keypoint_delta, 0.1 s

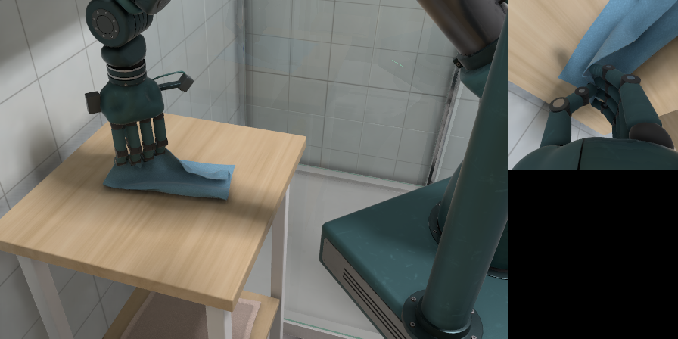R -209 493 734, -5 100 5, 48 7 -87, 0, tips 0 -4 141, 35 2 144, 12 9 147, -12 9 147, -35 2 144. Camera 543, 0 59 81, 100 1 0

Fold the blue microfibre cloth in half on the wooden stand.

R496508505504500500505500500t500508496i500500500m500493497r500493498l500500500
